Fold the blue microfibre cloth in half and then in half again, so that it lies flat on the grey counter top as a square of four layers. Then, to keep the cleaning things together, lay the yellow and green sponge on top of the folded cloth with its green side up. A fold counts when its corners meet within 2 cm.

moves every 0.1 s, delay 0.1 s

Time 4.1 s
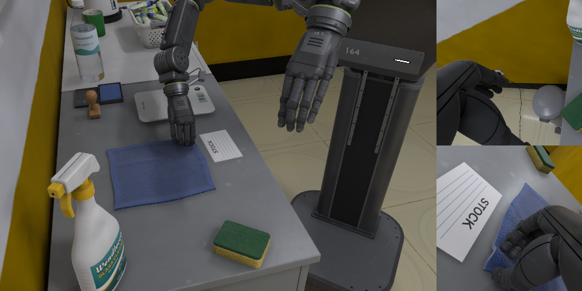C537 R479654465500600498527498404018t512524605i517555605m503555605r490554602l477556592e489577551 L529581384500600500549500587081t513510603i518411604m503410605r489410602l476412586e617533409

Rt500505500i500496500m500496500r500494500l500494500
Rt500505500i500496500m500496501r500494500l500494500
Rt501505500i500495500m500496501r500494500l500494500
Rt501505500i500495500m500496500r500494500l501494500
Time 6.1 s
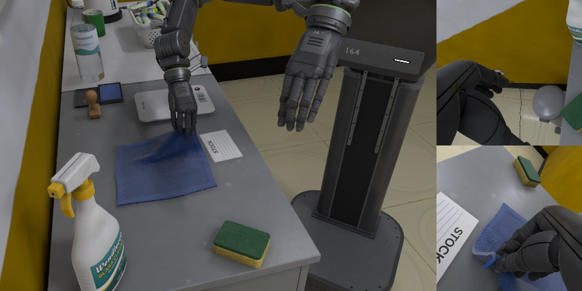C537 R482640457500600498528498404000t512533606i518546607m503546606r489538602l477539592e489576550 L529581384500600500549500587081t513510603i518411604m503410605r489410602l476412586e617533409

R512492462500500500500t501518494
R511497468i499488496m500493497
R508499479
hold
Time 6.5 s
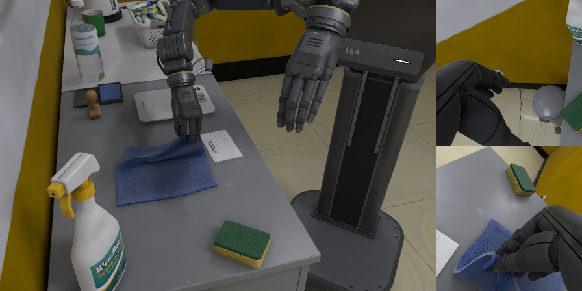C537 R485637445501600499528499404000t512533606i518546607m503545607r489538602l477539592e486583541 L529581384500600500549500587081t513510603i518411604m503410605r489410602l476412586e617533409

R503499496
Rt501518494
hold
hold
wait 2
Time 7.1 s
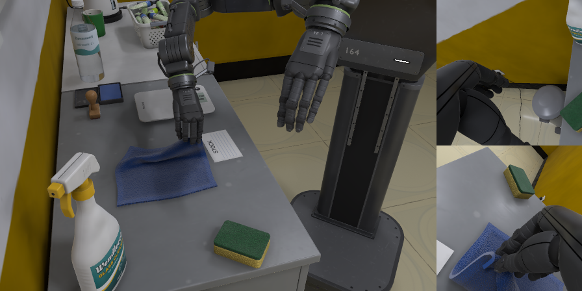C537 R486637443501600498527498404000t513533606i519546607m503545607r489538602l477539592e485584539 L529581384500600500549500587081t513510603i518411604m503410605r489410602l476412586e617533409

hold
R502499501
hold
R502499501
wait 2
R509502493
R516505486
R522511479
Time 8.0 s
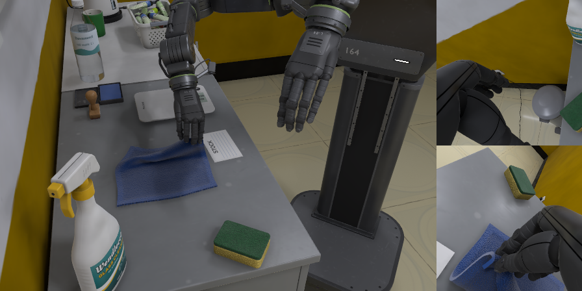C537 R487638442501600498528498404000t513533606i519546607m503545607r489538602l477539592e485585538 L529581384500600500549500587081t513510603i518411604m503410605r489410602l476412586e617533409

R523516475500499500500
R519522476
R513526480
R508527485500499501500
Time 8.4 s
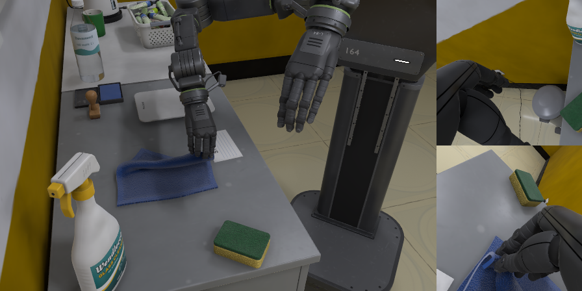C537 R493643435501600499528499404000t513533606i519546607m503545607r489538602l477539592e484590531 L529581384500600500549500587081t513510603i518411604m503410605r489410602l476412586e617533409

R505524490m501494497
R503516494t501510497i499494498m501499498r500505501l500503500
Rt500496499i499506500m500509499r499514501l497514501
R502503499499500500500t500486499i499510499m500515499r499523501l499521500
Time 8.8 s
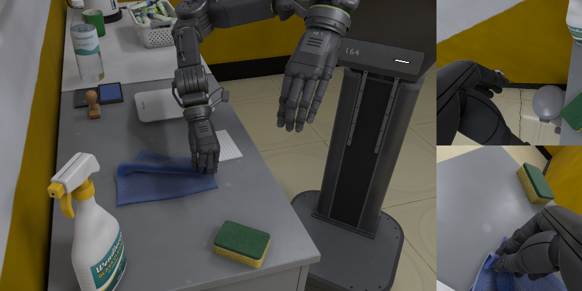C537 R494651431500600499529499404000t513533606i519546607m503546606r489541603l477541592e484595527 L529581384500600500549500587081t513510603i518411604m503410605r489410602l476412586e617533409

Rt500484498i499516499m500515499r500515500l500517500
Rt500486498i499515498m500509499r501507499l501509499
R501499501t500494499i500508499m500503500r501504499l501505499
hold
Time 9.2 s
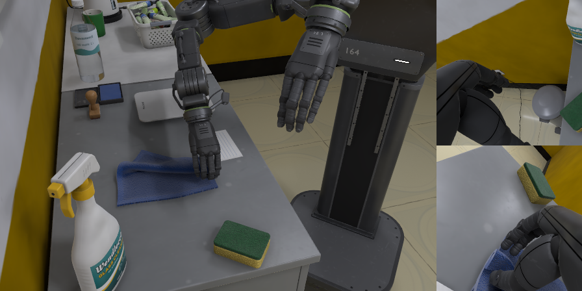C537 R495651431501600498529498404030t512518604i517561606m503561605r489558603l476560592e484595527 L529581384500600500549500587081t513510603i518411604m503410605r489410602l476412586e617533409

Ri500499500
Ri500499500
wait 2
R503490495500501500500e498496494
R504481491500503500500
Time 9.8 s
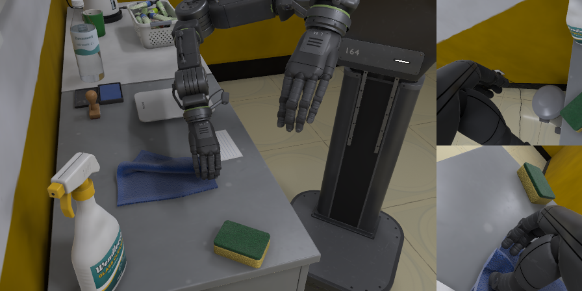C537 R495651431501600498529498404031t513518604i517561605m503561605r489561602l477562592e484595527 L529581384500600500549500587081t513510603i518411604m503410605r489410602l476412586e617533409

R504472491501509500500
R501468495501515501500
R493470502501520501500
R483475509501523501500
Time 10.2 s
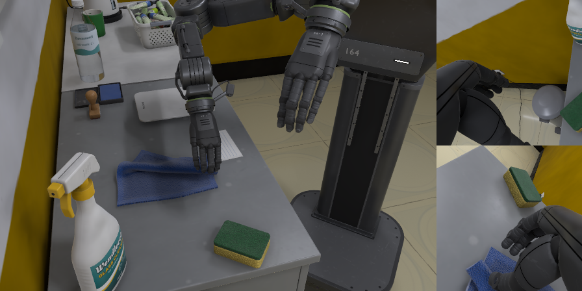C537 R495643429500600499519499402031t513518604i517561605m503561605r489561602l477562592e484593525 L529581384500600500549500587081t513510603i518411604m503410605r489410602l476412586e617534409

R468485516500524500500
R456494522500524500500
R447501526500524500500
R443503528500524500500
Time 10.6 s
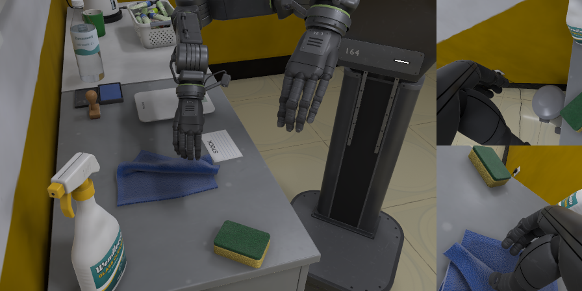C537 R484639434500600499492499400031t513518604i517561605m503561605r489561602l477562592e484589531 L529581384500600500549500587081t513510603i518411604m503410605r489410602l476412586e617534409

R442504528499524501500
R442504528499524501500
R443504528499524501500
R444504527500523501500
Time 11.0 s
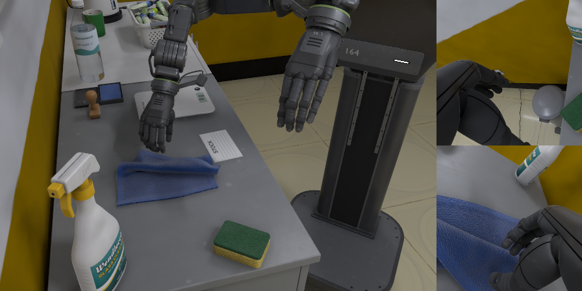C537 R465640442500600499466499406031t513518604i517561605m503561605r489561602l477562592e485585538 L529581384500600500549500587081t513510603i518411604m503410605r489410602l476412586e617534409

R452503523500520501500
R463502518500515501500
R478501512500510501500
R489500507
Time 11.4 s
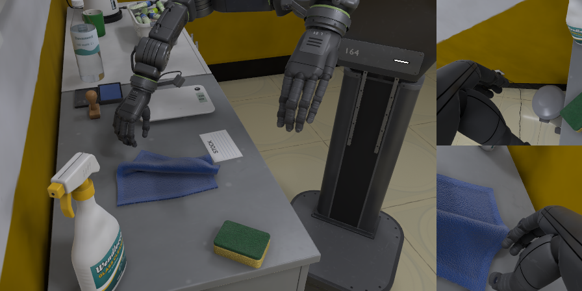C537 R450642449499600499447499415031t513518604i517561605m503561605r489561602l477562592e485584540 L529581384500600500549500587081t513510603i518411604m503410605r489410602l476412586e617534409

hold
R500499501
hold
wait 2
R505507499500495500500
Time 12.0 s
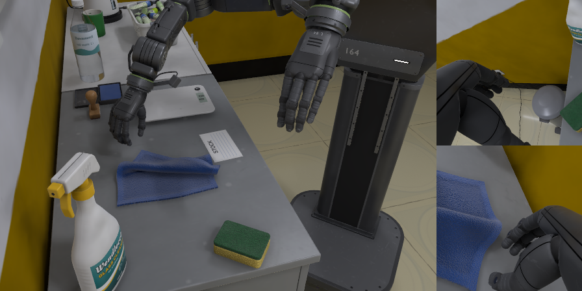C537 R448642450499600499445498417031t513518604i517561605m503561605r489561602l477562592e485584540 L529581384500600500549500587081t513510603i518411604m503410605r489410602l476412586e617534409

R509515498499490500500
R510522498499487500500
R510525498499487500500
R507525499500491500500
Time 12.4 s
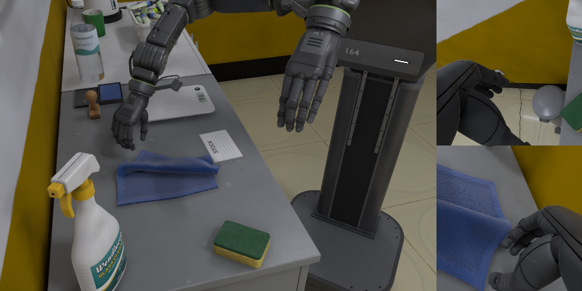C537 R450646450499600498452498412031t513518604i517561605m503561605r489561602l477562592e485585540 L529581384500600500549500587081t513510603i518411604m503410605r489410602l476412586e617534409

R505524499
R503516500
R502508500500499500500
hold
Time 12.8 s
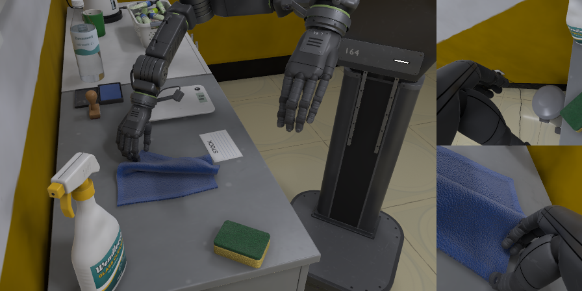C537 R451654449499600498459498409031t513518604i517561605m503561605r489561602l477562592e485588538 L529581384500600500549500587081t513510603i518411604m503410605r489410602l476412586e617534409

Rt500502500i500497500m500497500r500497500l500497500
Rt500504500i500495500m500495500r500494500l500495500
Ri500495500m500495500l500495500
Rt500504500i500495500m500495500r500494500l500495500
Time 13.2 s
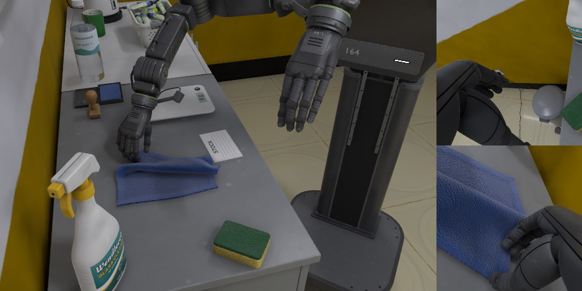C537 R451654449499600498459498409027t512519604i517559605m503558605r489559602l477560592e485588538 L529581384500600500549500587081t513510603i518411604m503410605r489410602l476412586e617534409

Rt500504500i500495500m500495500r500494500l500495500
Ri500494500m500495500r500494500l500495500
Rt500504500i500494500m500495500r500494500l500495500
Rt500504500i500494500m500495500r500494500l500495500
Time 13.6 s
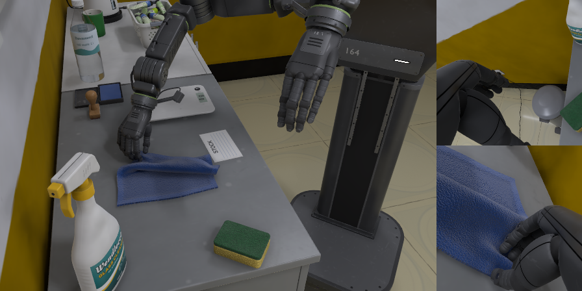C537 R451654449499600498459498409017t512523604i517553606m503552605r489551602l477554592e485588538 L529581384500600500549500587081t513510603i518411604m503410605r489410602l476412586e617534409

Rt500504500i500494500m500495500r500494500l500495500
Rt500504500i500494500m500495500r500494500l500495500
Rt500505500i500493499m500495500r500494499l501495500
Rt500506500i500492499m500495500r500494499l501495500
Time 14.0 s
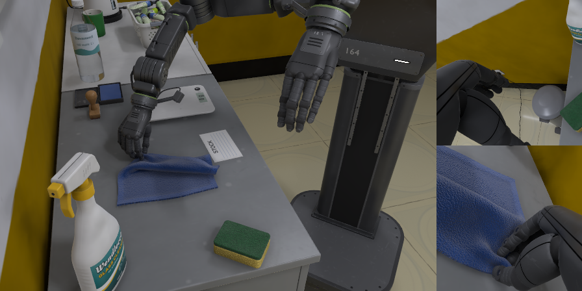C537 R451654449499600498459498409009t512525605i517547606m503546605r489544603l476548592e485588538 L529581384500600500549500587081t513510603i518411604m503410605r489410602l476412586e617534409

Rt500507500i500495499m500494500l500495500
Rt500502499i500497499m500494499l500495500
Rt501508498i500494498m500498499
Rt502514496i499491497m501497498
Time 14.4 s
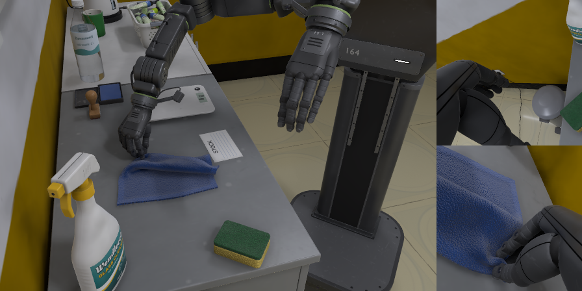C537 R451653449499600498459498409005t512526606i518545606m503542606r489539602l476542592e485588538 L529581384500600500549500587081t513510603i518411604m503410605r489410602l476412586e617534409

Rt502518495i499490496m501497498
hold
R501502501
Rm500496498
hold
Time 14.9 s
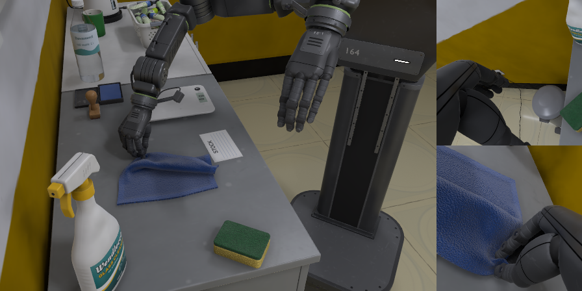C537 R451654449499600498459498409002t510528605i519543606m503542606r489538602l477540592e485588538 L529581384500600500549500587081t513510603i518411604m503410605r489410602l476412586e617534409

hold
R502490498500495500500
R502479495500490500500
R501467488500485500500
R501462481500482500500
R500462473499480500500e494502475
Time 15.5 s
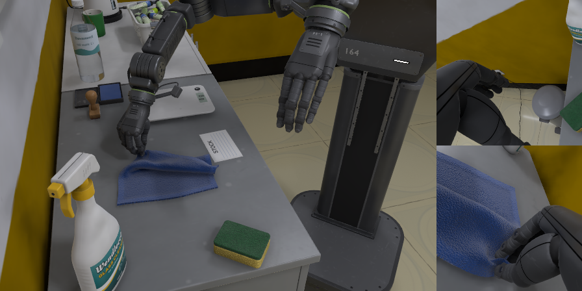C537 R451649448500600498467498406002t510528605i519543606m503542606r489538602l477540592e485587538 L529581384500600500549500587081t513510603i518411604m503410605r489410602l476412586e617534409

R499468466499478500500
R496477460499478500500
R495486457500478501500
R496493459500480501500
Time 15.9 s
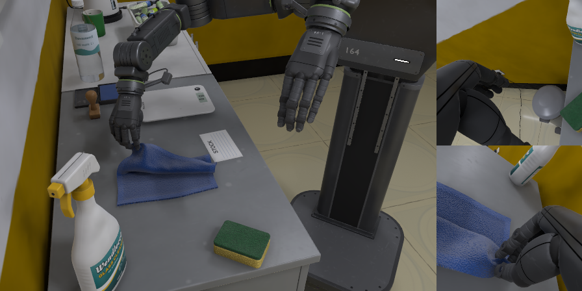C537 R450639438500600498489498401002t511528605i519543606m503542606r489538602l477540592e483589528 L529581384500600500549500587081t513510603i518411604m503410605r489410602l476412586e617533409

R497498465500483501500
R499500477
R500500488
hold
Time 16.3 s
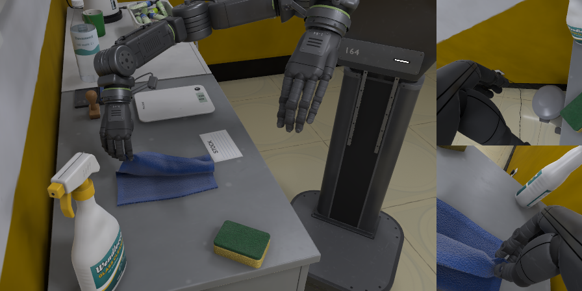C537 R449638426501600498509498400002t511528605i519543606m503542606r489538602l477540592e483592513 L529581384500600500549500587081t513510603i518411604m503410605r489410602l476412586e617533409

R501499499
hold
hold
R502504495500495500500
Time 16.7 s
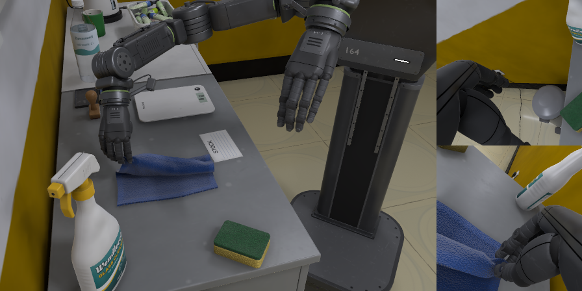C537 R449638425500600498510498401002t511528605i519543606m503542606r489538602l477540592e483593511 L529581384500600500549500587081t513510603i518411604m503410605r489410602l476412586e617533409

R502509489500491500500
R501514482500487500500
R500519478500487500500
R500522479500490500500
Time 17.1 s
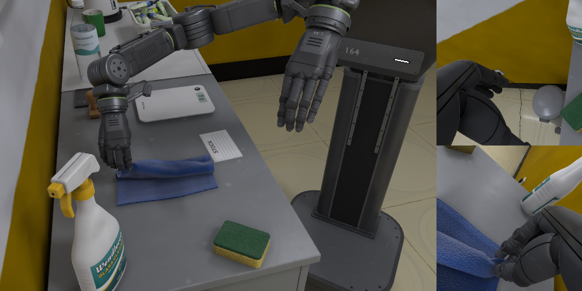C537 R448641421501600498520498402002t511528605i519543606m503542606r489538602l477540592e484594506 L529581384500600500549500587081t513510603i518411604m503410605r489410602l476412586e617533409

R501523483
R501521489
R500519494i498491497
R501513497t502508497i499497499m500501499r500505501l499505501
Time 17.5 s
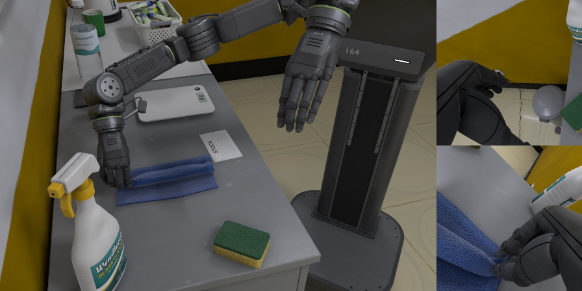C537 R448649415501600498526498404002t511528605i519544606m503542606r489538602l477540592e488597494 L529581384500600500549500587081t513510603i518411604m503410605r489410602l476412586e617533409

R502506497t501498499i499508500m500511500r499512501l498513501
R503501497t501490500i500514500m500516500r499522502l500521500
R503499497t501487500i500516498m501515499r500516500
R503498497t501489500i500513498m500510499r501508499
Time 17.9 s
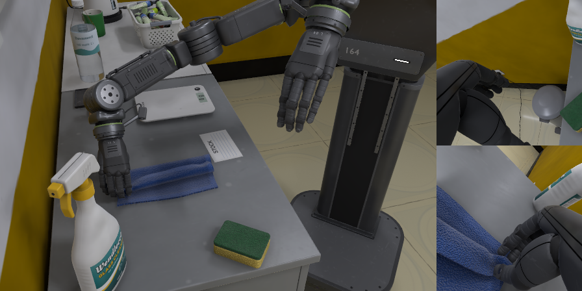C537 R448651414501600498527498404016t512525604i518553606m503554606r488554603l475555593e489598491 L529581384500600500549500587081t513510603i518411604m503410605r489410602l476412586e617533409

R503498497t500495500i500506499r501505499l501505499
R503498497t500499500i500501500
R503498497i500499501r500503500
R503498497
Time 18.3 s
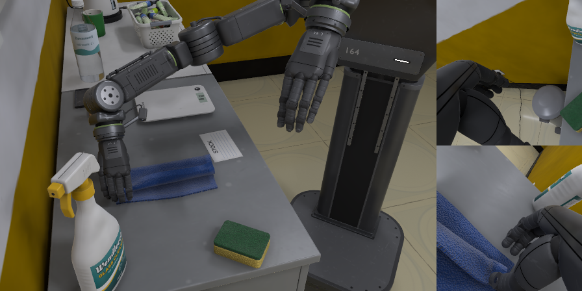C537 R448651413501600498526498404031t513517604i518561605m503561605r489561602l477563592e489597489 L529581384500600500549500587081t513510603i518411604m503410605r489410602l476412586e617533409

R503498497
hold
hold
hold
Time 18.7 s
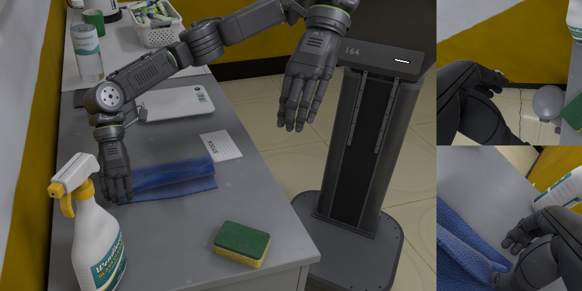C537 R449651412501600498527498404030t513518604i518561606m503561605r489561602l477563592e490597488 L529581384500600500549500587081t513510603i518411604m503410605r489410602l476412586e617533409

hold
hold
R502498501
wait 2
R502498501
hold
R503495500
R504487497500503500500
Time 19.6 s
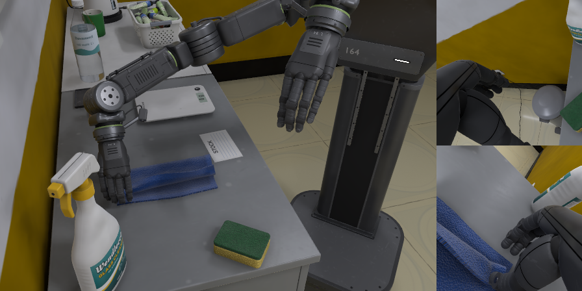C537 R449651412501600498526498404030t513518604i518561606m503561605r489561602l477563592e490597488 L529581384500600500549500587081t513510603i518411604m503410605r489410602l476412586e617533409

R504480496500507500500
R503476497500513500500
R502477501501518500500e490492523
R502482503501521500500e491492526
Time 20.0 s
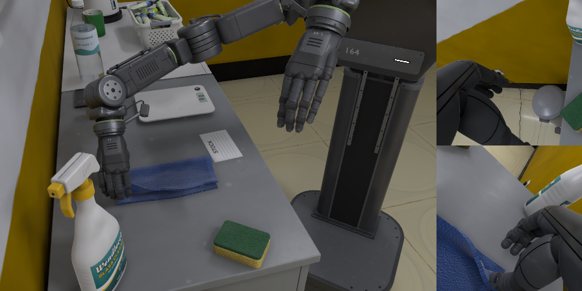C537 R449646411501600499520499402030t513518604i518561606m503561605r489561602l477563592e488596491 L529581384500600500549500587081t513510603i518411604m503410605r489410602l476412586e617533409

R503487504500523499500i500499499r500497500l500497500
R504491503500523499500t500505499i500496499r500494500l500494500
R504493503500523499500t500501500i500499500r500499500l500499500
R503495503501523499500t500501500l500501500
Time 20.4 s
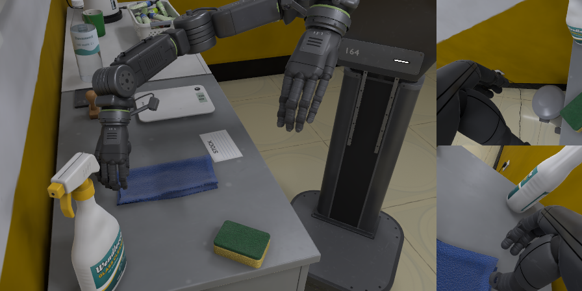C537 R449641411501600499496499400029t513519604i518559605m503561605r489559602l477560592e485594499 L529581384500600500549500587081t513510603i518411604m503410605r489410602l476412586e617533409

R502496503501524499500t500505500i500499500m500498500r500502500l500502500
R502497503501524499500t501510498i500495499m500497500
R502498503500524500500t500499500i500499500m500498500
R503499503500524500500t500496501i500501501
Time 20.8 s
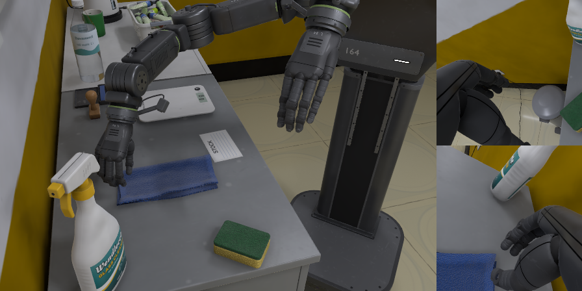C537 R450640412502600500470501405022t513524604i518557605m503559605r489559602l477561592e484592503 L529581384500600500549500587081t513510603i518411604m503410605r489410602l476412586e617533409

R503499503501524500500i500503501
R503499503501524499500
R503499503501524499500
R503499503501524499500e500496494
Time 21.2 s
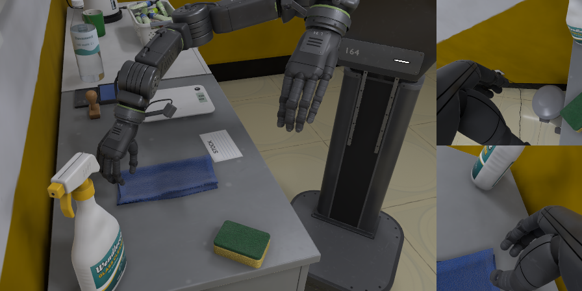C537 R450640413502600501446502416026t513520605i518558606m503559605r489559602l477561592e484592505 L529581384500600500549500587081t513510603i518411604m503410605r489410602l476412586e617533409

R503499503501524500500
R502499503501524500500
R502499503501524500500
R502499503501524500500
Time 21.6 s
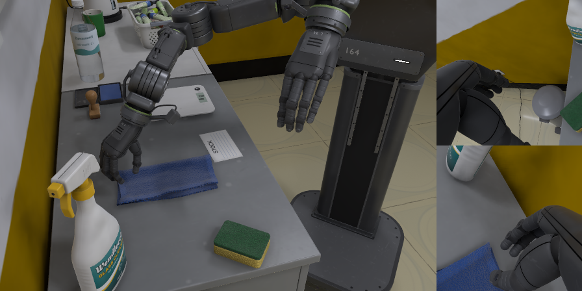C537 R450640414503600501426503433026t513520605i518559606m503559605r489559602l477561592e484591503 L529581384500600500549500587081t513510603i518411604m503410605r489410602l476412586e617533409

R503499503501523499500
R503499503501523499500
R503499503501522500500
R503499503501518500500
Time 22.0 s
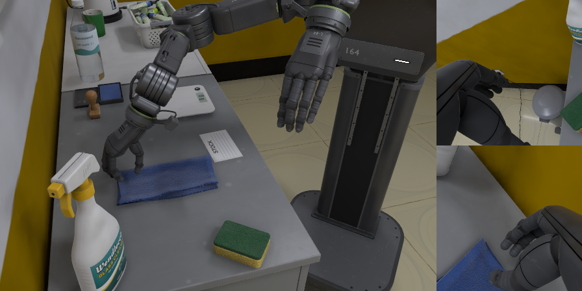C537 R451640415505600501411505455026t513520605i518559606m503559605r489559602l477561592e484591500 L529581384500600500549500587081t513510603i518411604m503410605r489410602l476412586e617533409

R502499502501513500500e502497491
R502499502501509500500
Re500493494
R501499501500503500500
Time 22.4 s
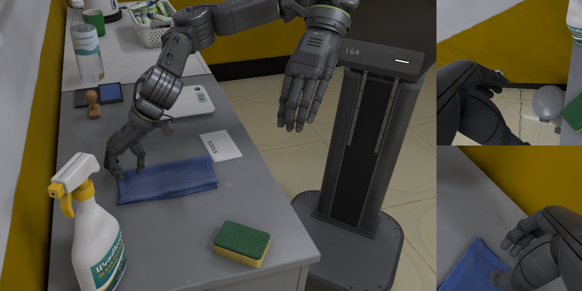C537 R451641416505600501404505471026t513520605i518559606m503559605r489559602l477561592e485591498 L529581384500600500549500587081t513510603i518411604m503410605r489410602l476412586e617533409

hold
hold
hold
R500508502500501500500
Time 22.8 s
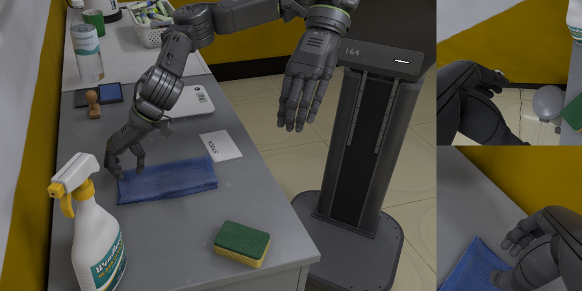C537 R451641416505600501404505473026t513520605i518559606m503559605r489559602l477561592e485590497 L529581384500600500549500587081t513510603i518411604m503410605r489410602l476412586e617533409

R499518504500502500500
R499525505
R499526505
R500524503501501501500
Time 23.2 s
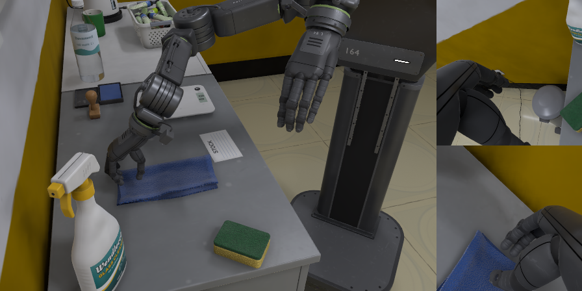C537 R450646417506600501403506475026t513520605i518559606m503559605r489559602l477561592e485592497 L529581384500600500549500587081t513510603i518411604m503410605r489410602l476412586e617533409

R501521502
R501514501
R501507501500500500500
hold
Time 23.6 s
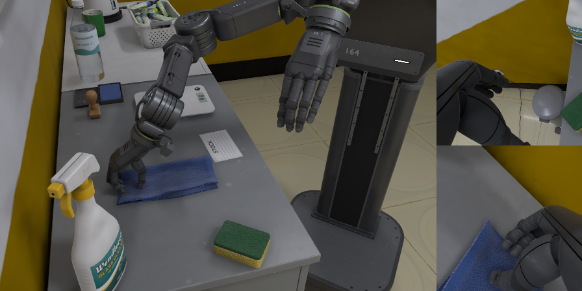C537 R450653417505600502403505476026t513520605i518559606m503559605r489559602l477561592e486595497 L529581384500600500549500587081t513510603i518411604m503410605r489410602l476412586e617533409

Rt500504500i500496500m500498501r500497500l500497500
Rt500506500i500494500m500496501r500495500l500495500
Rt500506500i500494500r500495500l500495500
Rt500505500i500494500m500495500r500495500l500495500
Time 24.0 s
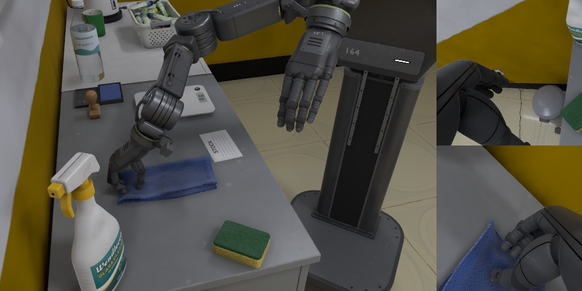C537 R450653417505600501403505476019t513523605i518555606m503556605r489556602l477557592e486595497 L529581384500600500549500587081t513510603i518411604m503410605r489410602l476412586e617533409

Rt500505500i500494500m500495500r500494500l500495500
Rt500506500i500493500m500495500r500494500l500495500
Rt500506499i500493499m500495500r500494500l500495500
Rt500507499i500493499m500495500r500494500l501495500
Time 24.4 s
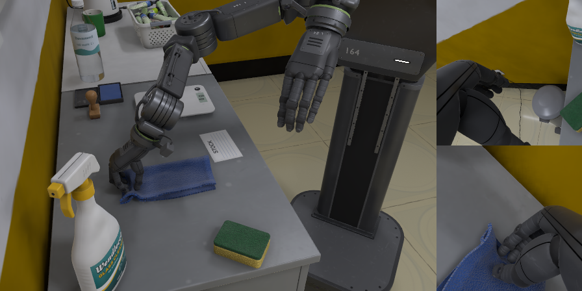C537 R450653417505600501403505476009t513527605i518549606m503550605r489550602l476551592e486595497 L529581384500600500549500587081t513510603i518411604m503410605r489410602l476412586e617533409

Rt500507499i500493499m500495500r500494500l501495500
Rt500502499i500493499m500495500r500494500l500495500
Ri500492498m500494500r500494499l500495500
Rm500494500r500494499l500495500
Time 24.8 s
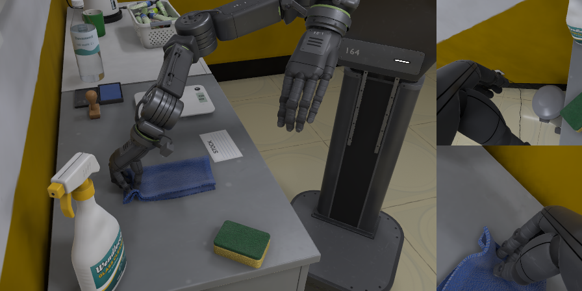C537 R450653417505600501403505476004t512528605i518544606m503545606r489543603l477545592e486595497 L529581384500600500549500587081t513510603i518411604m503410605r489410602l476412586e617533409

Ri499495498m500494499l500495500
Rt501508499m501498499
Rt502513497i499494498m501498498
Rt502516496i499492497m501498498
